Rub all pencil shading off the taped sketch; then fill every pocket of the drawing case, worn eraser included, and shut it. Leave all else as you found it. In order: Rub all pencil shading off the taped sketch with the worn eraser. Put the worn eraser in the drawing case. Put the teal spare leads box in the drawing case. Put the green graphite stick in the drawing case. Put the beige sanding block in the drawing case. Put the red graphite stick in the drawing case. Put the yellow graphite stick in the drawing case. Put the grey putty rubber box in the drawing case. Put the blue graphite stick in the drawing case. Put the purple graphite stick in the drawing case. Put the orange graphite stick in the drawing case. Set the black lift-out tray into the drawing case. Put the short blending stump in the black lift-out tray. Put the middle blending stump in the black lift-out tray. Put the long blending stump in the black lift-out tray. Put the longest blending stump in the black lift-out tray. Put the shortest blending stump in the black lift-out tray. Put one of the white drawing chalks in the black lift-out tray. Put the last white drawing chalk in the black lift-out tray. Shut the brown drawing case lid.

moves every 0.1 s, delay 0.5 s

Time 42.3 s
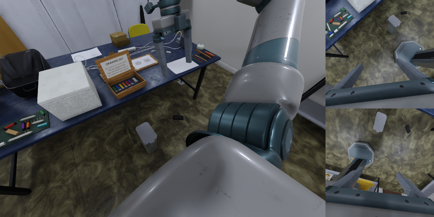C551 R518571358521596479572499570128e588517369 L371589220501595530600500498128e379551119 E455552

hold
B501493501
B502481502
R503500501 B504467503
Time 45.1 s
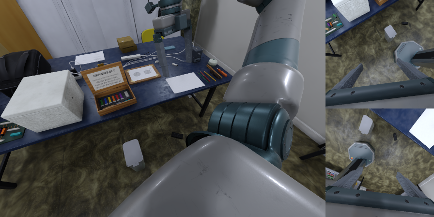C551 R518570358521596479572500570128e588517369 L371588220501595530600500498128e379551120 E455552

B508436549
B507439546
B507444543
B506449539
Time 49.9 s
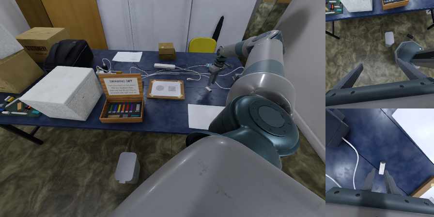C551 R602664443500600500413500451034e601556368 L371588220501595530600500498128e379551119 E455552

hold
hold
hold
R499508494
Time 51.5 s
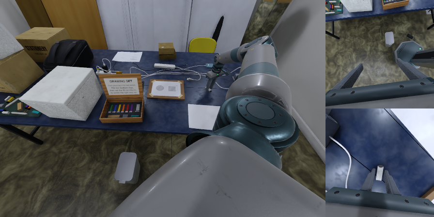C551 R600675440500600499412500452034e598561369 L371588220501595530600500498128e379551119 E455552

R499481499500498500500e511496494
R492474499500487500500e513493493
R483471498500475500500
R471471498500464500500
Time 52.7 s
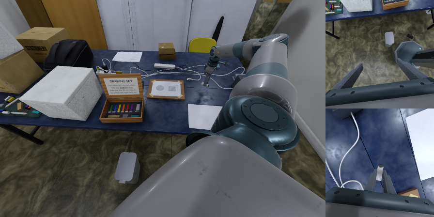C551 R588661440500600500449500414020e604557365 L371588220501595530600500498128e379551119 E455552

R456490498500454500500e481495512
R456492498499454501500e478496513
R455495498499454501500e476498514
R455499499500454501500e474498515
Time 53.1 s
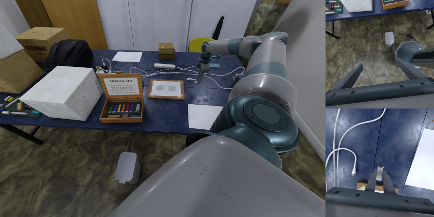C551 R572654440500600500504500400020e602556366 L371588220501595530600500498128e379551119 E455552

R456502501501455500500e471500515
R462508502501457500500
R468513503500461500500
R480516503500468500500
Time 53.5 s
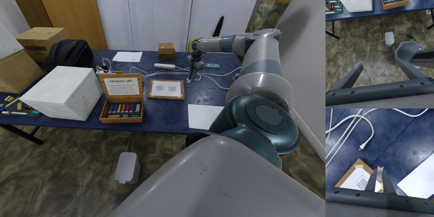C551 R556651440500600500557500418020e596554370 L371588220501595530600500498128e379551119 E455552

R489515502500477501500
R496509500500487501500
R499504499
R500499499501498500500
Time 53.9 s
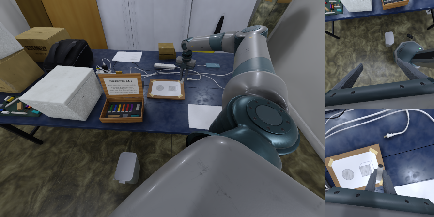C551 R540652440500600500592500461020e587554375 L371588219501595530600500498128e379551119 E455552

hold
hold
hold
hold
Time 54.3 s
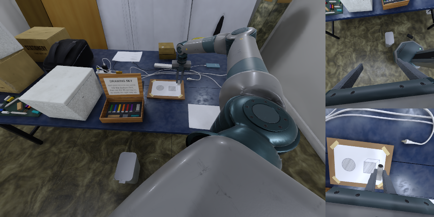C551 R535657441500600499600500492020e581556378 L371588219501595530600500498128e379551119 E455552

R499513499
R498526499
R498531499
R500526499
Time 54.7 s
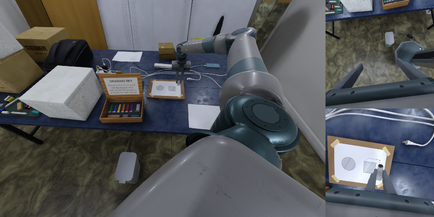C551 R535657441500600500600500494020e581556378 L371588219501595530600500498128e379551119 E455552

R500520499
R501516499
R501510499
hold
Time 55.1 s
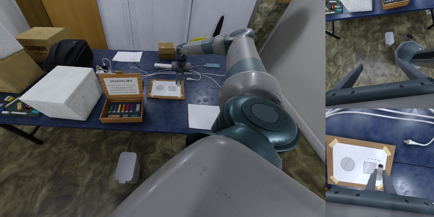C551 R534661441500600500600500494020e580558379 L371588219501595530600500498128e379551119 E455552

hold
hold
R470502501
R439503503
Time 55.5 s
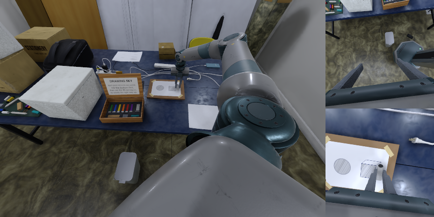C551 R534670441500600500600500494020e577562379 L371588219501595530600500498128e379551119 E455552

R411503505e428509516
R403503505e417511514
R399503504
R404504503
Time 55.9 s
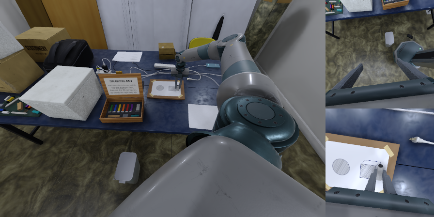C551 R534671441500600500600500494020e576562380 L371588220501595530600500498128e379551119 E455552

R432504498
R471504493
R523504492
R565503492
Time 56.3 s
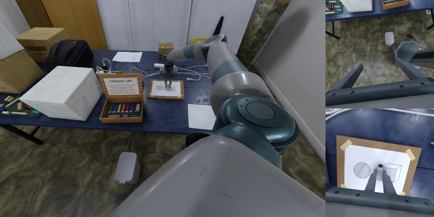C551 R510671443500600500600500493020e556565384 L371588220501595530600500498128e379551120 E455552

R595503493500500499500
R604503493
R604503493e576490487
R598503494e567490484
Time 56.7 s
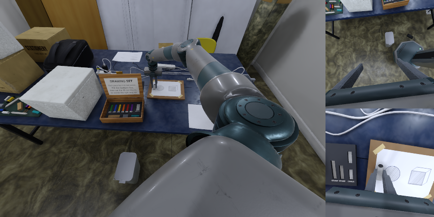C551 R485671444501600500600499494020e535569385 L372589220501595530600500498128e380551119 E455552

R570503498e543495488
R532503503
R480503505
R439503506
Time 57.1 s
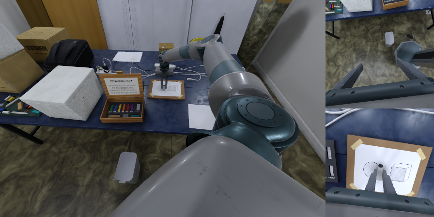C551 R510671441500600500600500493020e559564384 L372588219501595530600500498128e380551119 E455552

R409503506
R400503505
R398503504
R404504502
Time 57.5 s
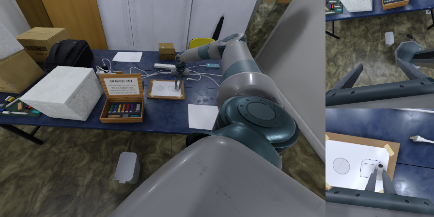C551 R534671441499600500600501494020e576562380 L371588220501595530600500498128e379551120 E455552

R432504497
R470504493
R523504492e524493502
R565503492
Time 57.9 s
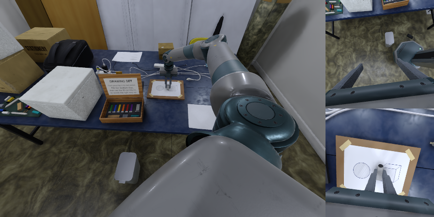C551 R510671443501600500600499493020e556565384 L371588220501595530600500498128e379551120 E455552

R595503493
R604503493
R604503493
R598503494
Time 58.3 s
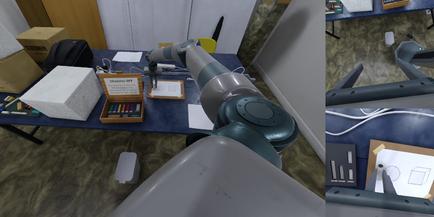C551 R485671444502600500600498494020e535569385 L372589220501595530600500498128e380551119 E455552

R570503498
R532503502
R479503505e475501507
R439503506
